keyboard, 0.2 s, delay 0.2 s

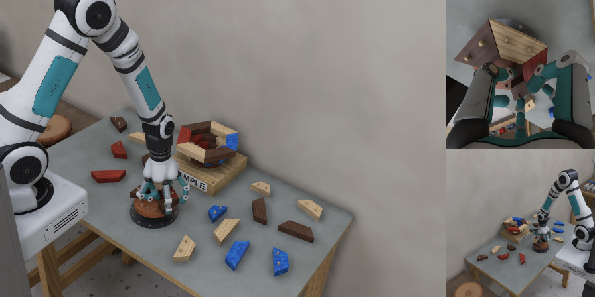R -97 982 1113, 8 99 -7, 81 -10 -58, 71, tips 0 -24 145, 26 -8 108, 31 43 148, -31 43 148, -25 -9 108. Base. Camera 1048, 5 58 82, 100 -8 0

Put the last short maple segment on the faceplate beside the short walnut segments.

> d1 r18 i1 j1 z5
